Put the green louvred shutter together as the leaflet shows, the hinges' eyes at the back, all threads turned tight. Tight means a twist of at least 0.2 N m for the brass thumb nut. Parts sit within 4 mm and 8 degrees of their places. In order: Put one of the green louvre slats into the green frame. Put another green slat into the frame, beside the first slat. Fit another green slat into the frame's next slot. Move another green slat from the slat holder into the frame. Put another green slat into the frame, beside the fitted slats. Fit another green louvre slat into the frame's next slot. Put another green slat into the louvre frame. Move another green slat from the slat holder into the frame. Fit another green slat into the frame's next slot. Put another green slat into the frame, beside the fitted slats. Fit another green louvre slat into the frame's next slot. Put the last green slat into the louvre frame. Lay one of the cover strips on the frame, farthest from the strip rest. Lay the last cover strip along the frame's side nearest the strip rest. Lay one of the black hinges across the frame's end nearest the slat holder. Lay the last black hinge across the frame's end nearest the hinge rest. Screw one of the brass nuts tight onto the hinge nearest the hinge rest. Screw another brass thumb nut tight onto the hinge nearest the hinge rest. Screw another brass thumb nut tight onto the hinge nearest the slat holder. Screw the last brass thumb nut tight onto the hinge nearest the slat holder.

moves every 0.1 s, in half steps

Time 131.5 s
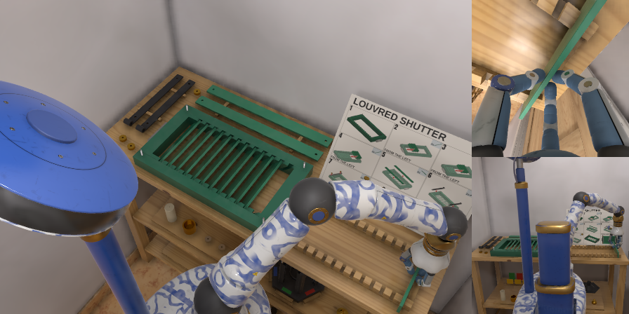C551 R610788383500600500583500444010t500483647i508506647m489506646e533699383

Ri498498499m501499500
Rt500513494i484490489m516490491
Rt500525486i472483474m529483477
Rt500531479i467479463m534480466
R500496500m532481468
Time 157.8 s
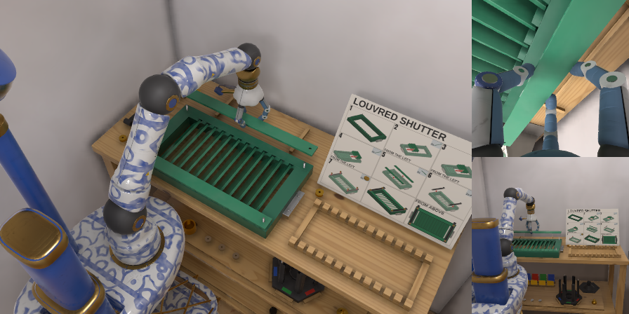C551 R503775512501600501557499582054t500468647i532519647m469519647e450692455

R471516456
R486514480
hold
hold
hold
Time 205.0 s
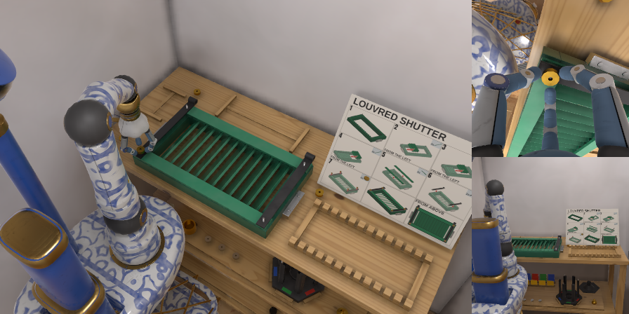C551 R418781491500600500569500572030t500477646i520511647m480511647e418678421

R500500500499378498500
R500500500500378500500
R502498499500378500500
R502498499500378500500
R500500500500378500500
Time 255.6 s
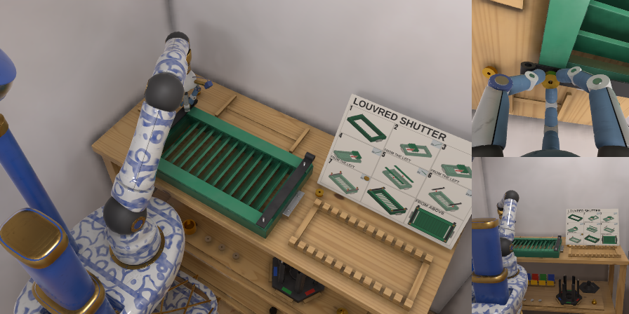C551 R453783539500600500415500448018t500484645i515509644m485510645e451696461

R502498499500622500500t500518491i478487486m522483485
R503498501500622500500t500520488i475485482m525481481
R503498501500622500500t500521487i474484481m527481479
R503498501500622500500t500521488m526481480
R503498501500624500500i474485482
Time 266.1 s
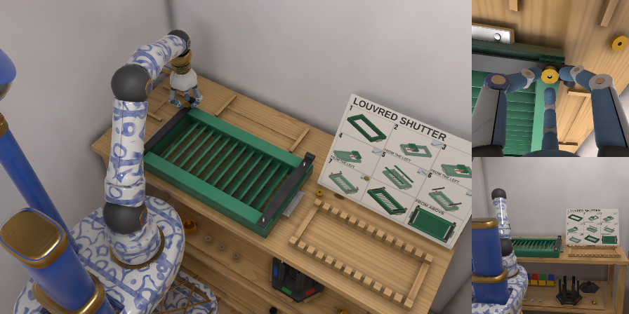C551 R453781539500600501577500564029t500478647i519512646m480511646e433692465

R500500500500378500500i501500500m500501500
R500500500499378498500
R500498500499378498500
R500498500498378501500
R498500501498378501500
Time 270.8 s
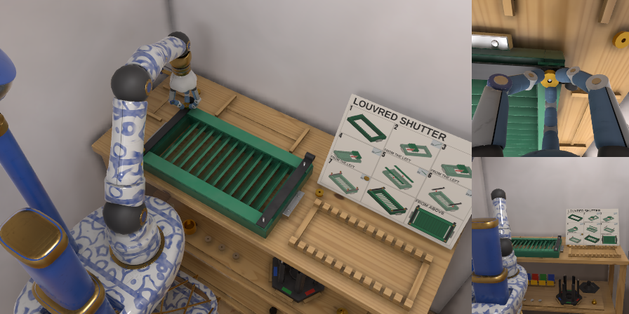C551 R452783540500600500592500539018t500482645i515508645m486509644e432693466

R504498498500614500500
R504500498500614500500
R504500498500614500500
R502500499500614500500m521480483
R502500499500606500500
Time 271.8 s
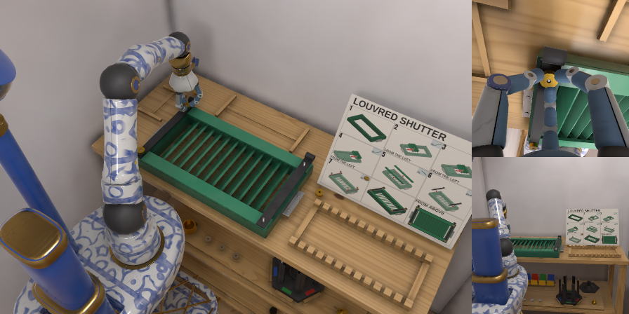C551 R452783539500600500559500419018t500482645i514507644m485508645e425694468

Rt500518491i482490489m516484488
R503496501t500507497i493496497m506494497
R503494501500492500500t500499500i500501500m500501500
R503490501500452500500t500499500i501501500m499500500
R502488499500406500500t500499499m500500499
R499492498500384500500
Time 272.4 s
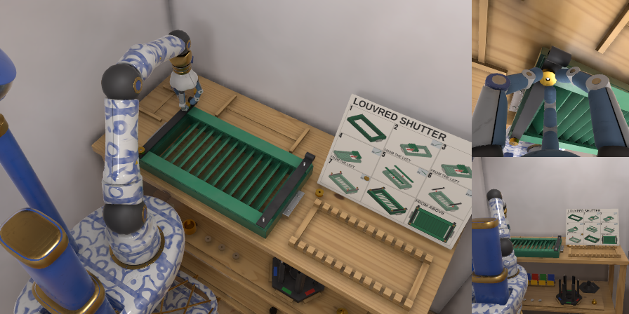C551 R453781539500600500582500443021t500480645i515508645m484509645e427693467

R500498500500380500500t500499500i503502500m498501500
R500500500500382500500t500499501i504502501m497502501
R500500500500382500500t500498501i504503501
R500508500500380500500i503502501m498502501
R500516500500388500500t500499501
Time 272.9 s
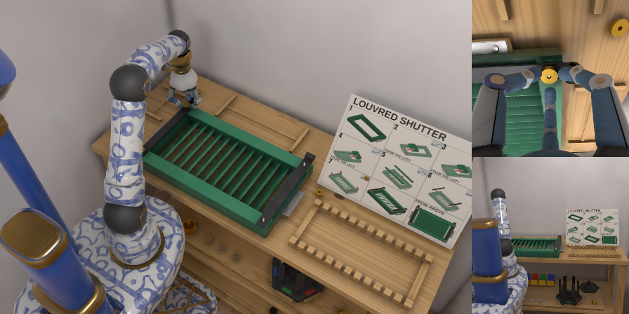C551 R453782539500600500588500547028t500478646i519511646m481511646e432693465

R500514500500430500500i501501501m499501501
R500504500500474500500
hold
hold
R496500500t500503500i498498500m502498500
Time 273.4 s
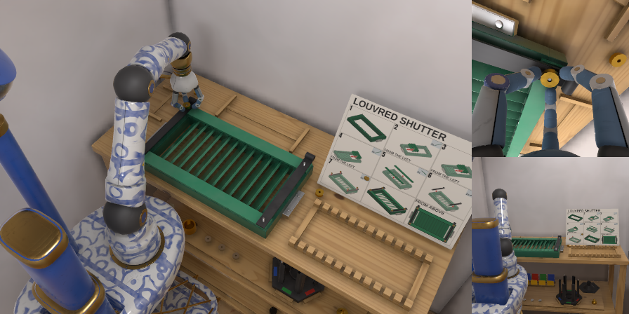C551 R453784539500600500569500572030t500477647i520512647m480512647e434693465

R494500501t500505500i496497500m504497500
Rt500505500i496497500m504497500
R500500500500504500500t500505500i495498500m505498500
R501500502500528500500t500501499i499500499m501499499
R503500501500556500500t500509496i489494494m511494494
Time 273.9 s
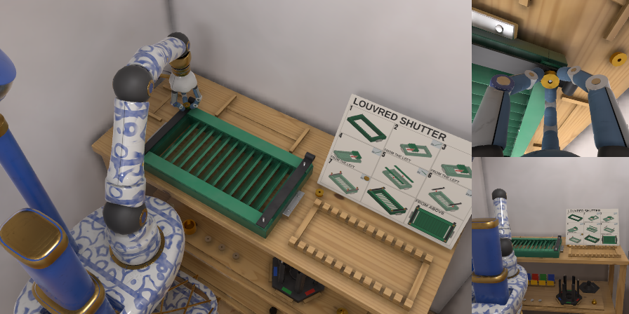C551 R452783540500600500575500566022t500481647i517509647m484510647e433693465

R503500501500570500500t500517491i480488487m520488487
R503500501500572500500t500523488i475486483m524484483
R501500502500572500500i474489484m521482484
R501500502500570500500t500522488i473492484m518480485
R501500502500556500500i472495484m516478485
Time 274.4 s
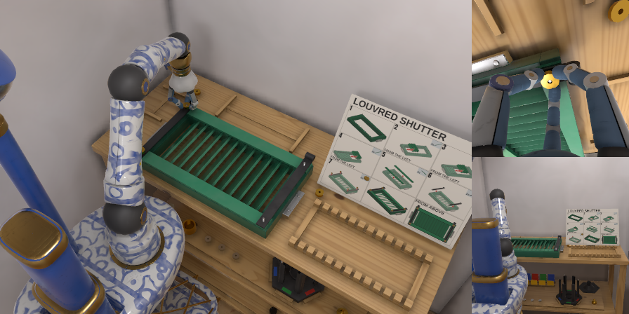C551 R452784540500600500600500509018t500482646i516501645m489514645e430693466

R502500499500540500500t500522488i474499486m517475484
R504500498500534500500
R504500498500532500500i473502487m516473483
R503500496498532501500i473504487m515472483
R503500496498532501500i473506488m515471483
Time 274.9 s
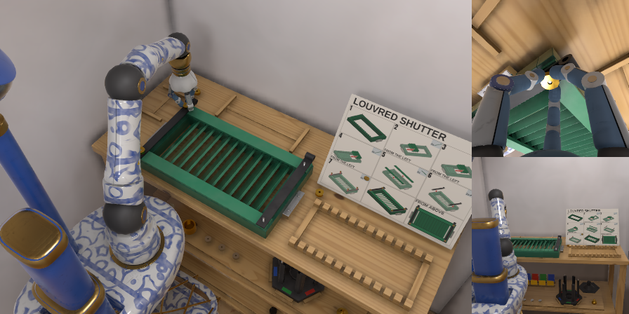C551 R452784540500600501597500477017t500483646i515499644m489514645e428693467

R503500496499532498500t501521488i472507488m514470483
R503500496499532498500t501521488i472509488m514468482
R503500496498534501500
R505500497498534501500t501520489i471512488m513468482
R504500495498534501500t501520489
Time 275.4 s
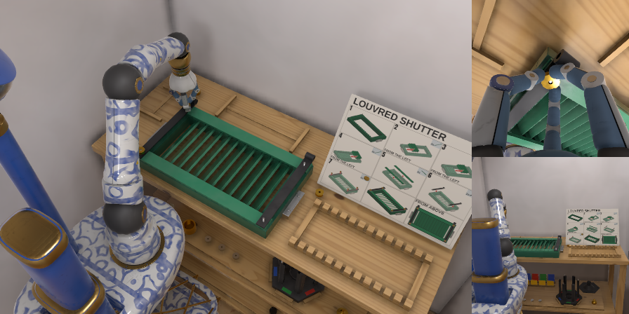C551 R452784540500600500587500451018t500483646i515498644m489514645e427693467

R504500495500534500500t501521488
R504500495500534500500t501521488
R504500494498534501500t501521488i472512488
R500500491498534501500
R498500492498530501500
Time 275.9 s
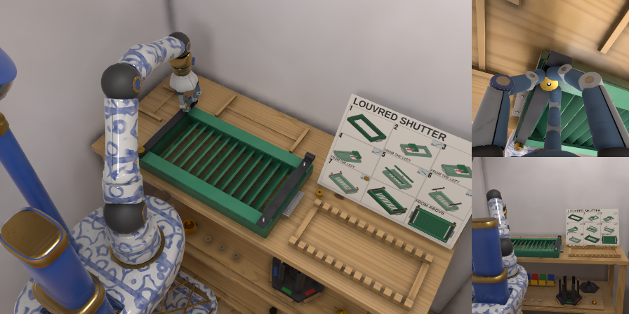C551 R453784540501600501570500428016t500484645i512496643m489516645e425694468

R498498492498520501500t501520488i475514490
Rt501520488
Rt501520488
Rt501520489
Rt501515492i481510493m511473487
Rt500505498i495501498m505493497
Rt500499500i501500500m499500500
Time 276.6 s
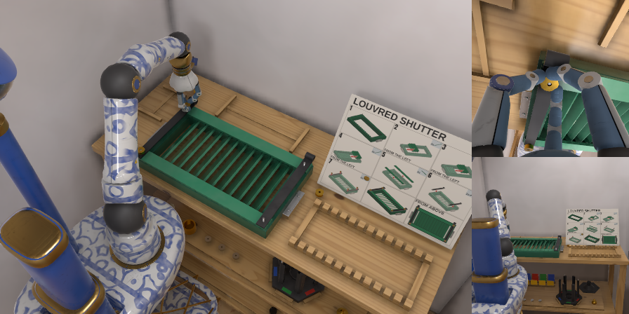C551 R453784540500600500564500423017t500484645i513494642m491517645e425694468

R498498492i501502500m498500500
Rt500499499i500503500m496500500
Rt500499499i500504500m496501500
Rt500495500i506507501m493501501
Rt500491501i509517503m491499502
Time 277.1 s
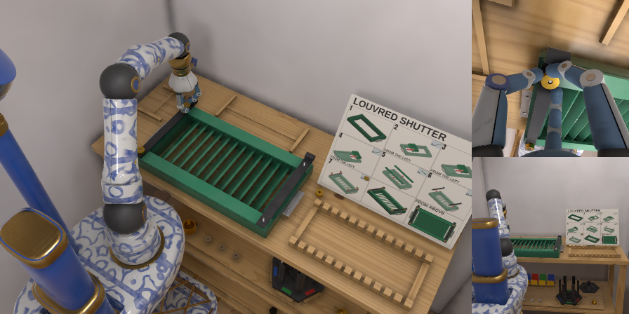C551 R452784539500600500563500422025t500479645i517493642m487518645e425694468

Rt500493501i511520504m491497502
Rt500497501i512521505m494496501
Ri510516503m496497500
R499496503i502508502
R499490503i496499500
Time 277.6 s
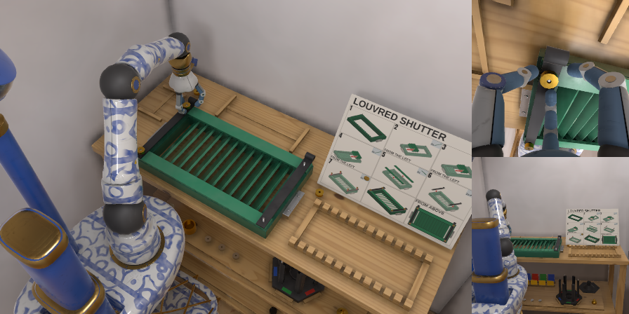C551 R452783539500600500563500422043t500473647i529519647m477514646e425694468

R498488501i495495500
R498488501i496495500
R500492500
hold
hold
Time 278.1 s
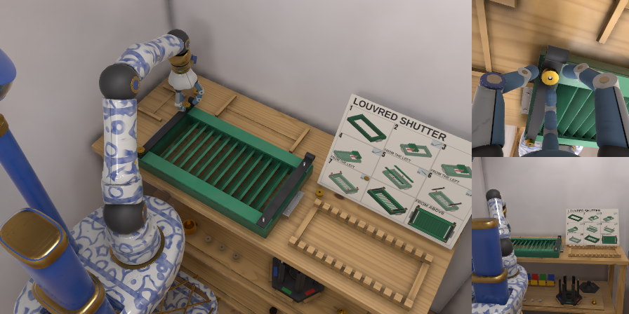C551 R452781540500600500563500423038t500473647i524513647m477514646e425693467

hold
Rt500501500i499499500m501499501
Rt500506498i492496497m506496498
Rt500502500i498499500m501499500
Rt500504499i495497498m504497498
Rt500510496i488493494m513493494
Rt500502500i498499500m502499500
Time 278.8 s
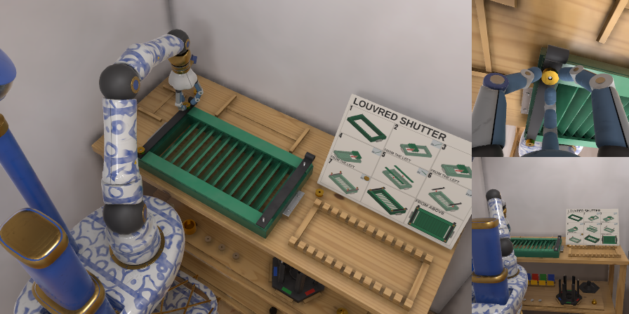C551 R452781540500600500563500423022t500480645i516509644m484509644e425693467

R500500500500476500500t500505499i493496498m506496498
R500500500500430500500t500494503i507504504m493504504
R500500500500398500500
R499498498500388500500i507504503
R497498499500386500500
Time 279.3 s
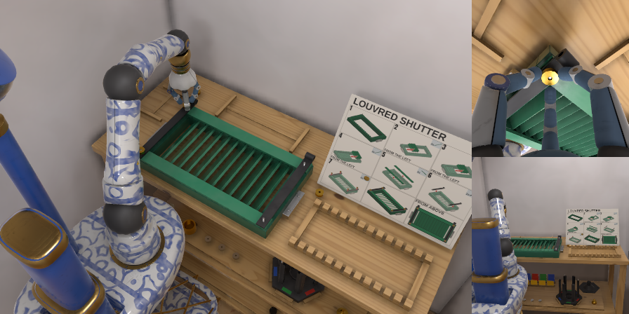C551 R452781539500600500597500475028t500477647i519511646m481511646e428693466

R500498500500386500500
R500500500500386500500
R500500500500386500500
R500504500500386500500
R500514500500386500500
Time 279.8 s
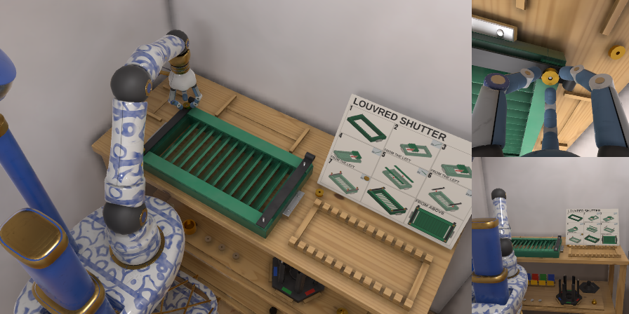C551 R452781539500600500577499564030t500477647i520511647m480511647e433692464

R500516500498410501500
R500508500500454500500
R500502500500488500500
hold
hold
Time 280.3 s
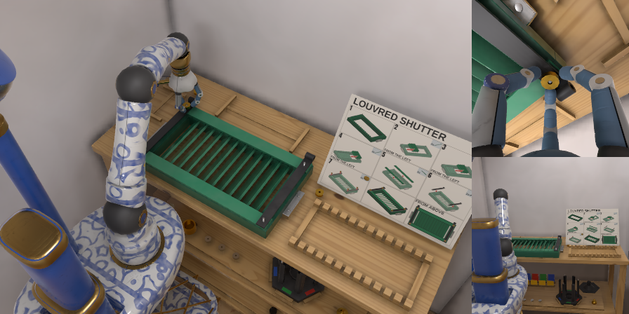C551 R452784539500600500535500594030t500477647i520511647m480511647e435693465

hold
Rt500506500i495497500m504497500
hold
Rt500506500i495497500m505497500
R500500500t500501500i495497500m500500499
Rt500506498i494496497m507496497
Rt500514493i484491490m517490490
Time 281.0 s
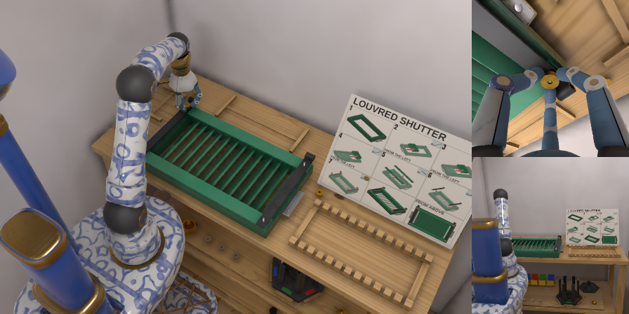C551 R452784539500600500536500593021t500482647i515509647m483510647e435693465

Rt500517491i481489487m521488488
Rt500516492
Ri482489489m519488489
hold
R501498502500506500500m518487489
R502498504500518500500
R502498504500528500500
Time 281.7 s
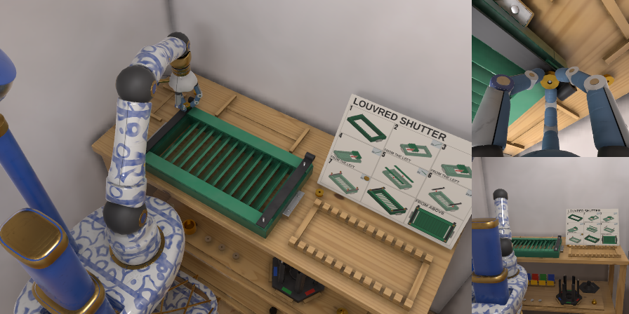C551 R452784540500600500543500590019t500482647i515507646m485510646e435693465

R502498504502532499500t500518491i479489487m520486488
R501500502502532499500t500520489i476489485m521485486
R501500502500532500500t500522488i473489482m522483484
R500498504500532500500i471489482
R502498504502534499500i471490482
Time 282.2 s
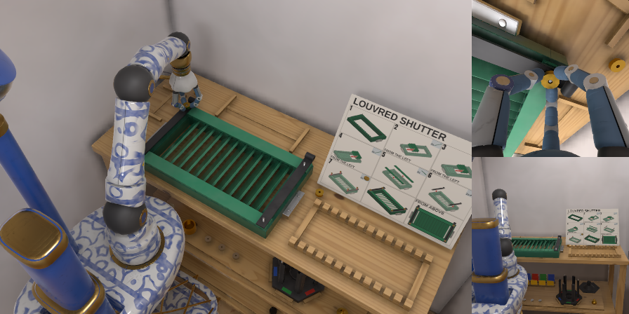C551 R452784539500600499567500574019t500482647i516504646m486510646e434693466

R502498504502534499500i471492482m520482485
R503498501502532499500m520480484
R503498501500532500500t500522488i472495484
R503498501500532500500
R503498501500532500500i471497484m519477484
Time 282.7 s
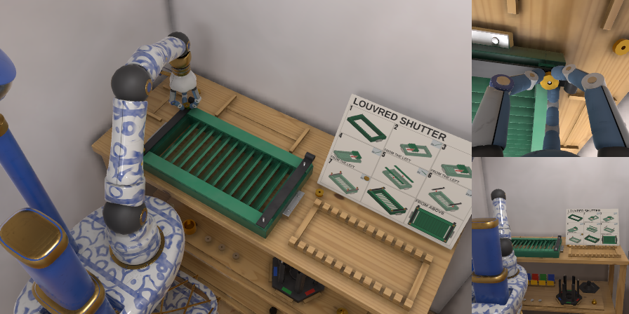C551 R452784540500600500585500553017t500483646i515501645m487513646e432693466

R504498500502532499500i471499484m518475483
R504498500502526499500
Ri471501484m517472483
R504498500500506500500t501521488i470503484m516471483
hold
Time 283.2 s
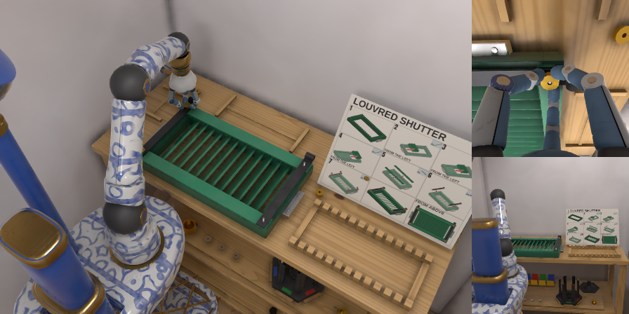C551 R452784540500600500592500540017t500483646i515501645m488513646e431693466

Rt501521488i470504484m515470482
Rt500511495i485498493m512487492
Rt500500501i500499500m501500500
Rt500499500i501501500m499500500
Rt500499499m498500500
Rt500499499i500503500m497500500
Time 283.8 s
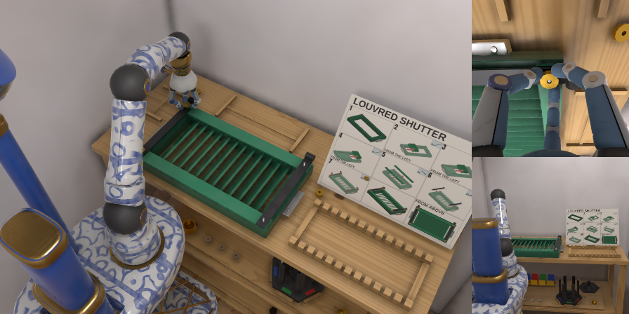C551 R452784540500600500592500540023t500480647i518500646m487514646e431693466

Rt500499499i501503500m497501500
Rt500495499i505508500m494501500
Rt500495500i506509501m494499501
Ri505508501m495498501
Rt500499500i504508501
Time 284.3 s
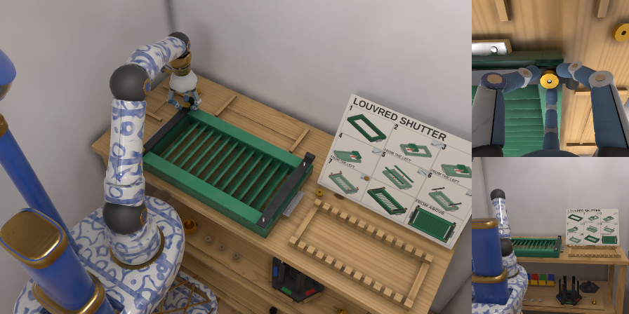C551 R452783540500600500592500539033t500474646i522506645m480513647e431693466

R500488500i503509501m498499500
R503466501t500501500i502510502
R505456513500484500500i501510502
R508460537500458500500i498505501
R510476563500432500500i498499500
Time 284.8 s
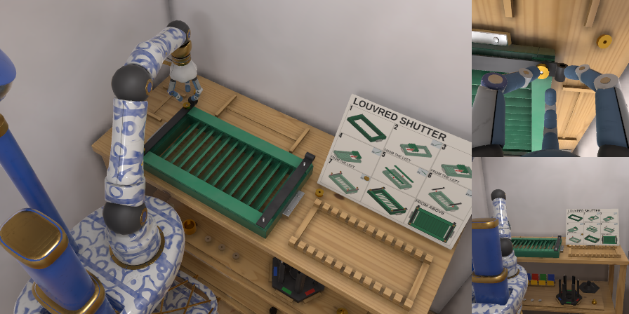C551 R453776543500600500585500552037t500475646i524517647m479513647e432694467

R513492579500414500500i498496499
R514512580500416500500
R515532578500430500500i499498500
R515548569502454499500
R514558554502478499500
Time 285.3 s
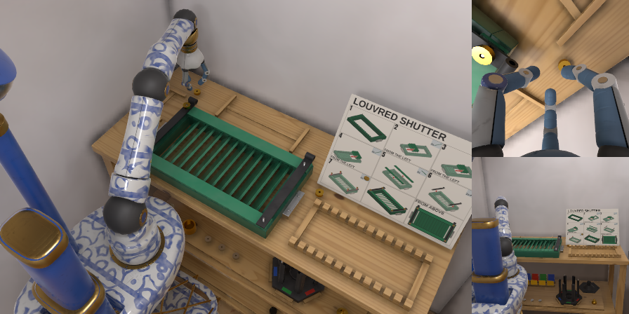C551 R457782564500600499536501593034t500475646i522513647m479513647e439712484

R511558539
R508552534
R506536524
R503518510
hold
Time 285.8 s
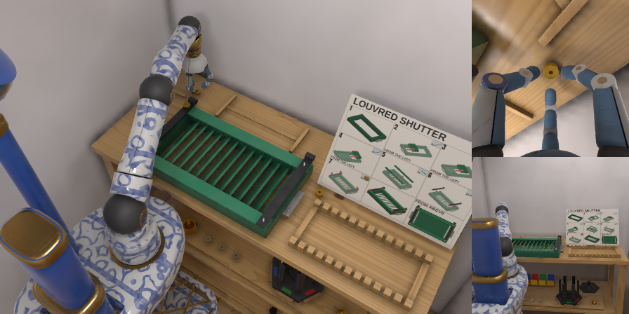C551 R459791570500600500535500594034t500475646i522513647m479513647e440724491

hold
hold
R501512502
R499524503
R499528503
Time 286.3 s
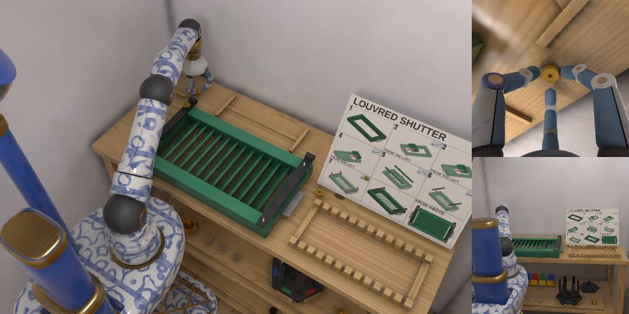C551 R459795570500600500535500594034t500475646i522513647m479513647e441725491

R500520500
R500512500
hold
R500500500
hold
Rt500502500i497498500m502498500
Rt500504500i495497500m504497500
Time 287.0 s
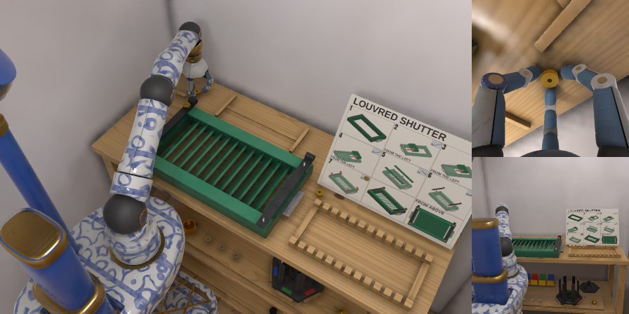C551 R459797570500600500535500594033t500476646i521512647m479512647e441725492

Rt500504500
Rt500504500i497498500m504498500
Rt500507498i491494496m509495496
Rt500514494i481489490m518490490
R500494500t500512494i483490490m516491491
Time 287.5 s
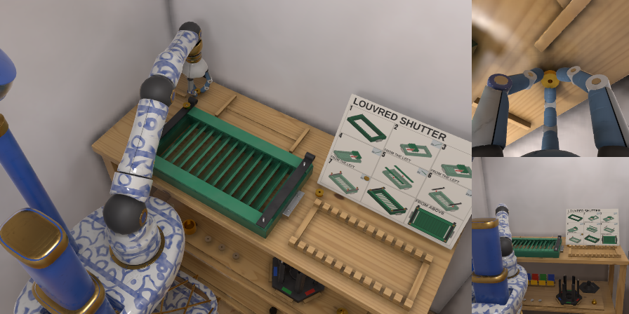C551 R459797570500600500535500594021t500481646i516509646m484509646e441725491

R499474498t500510495i487493492m513493493
R499450494t500508496i488495494m511494494
R495430478i489495495
R492422459
R498424443500492500500t500509496i487494493m513493493
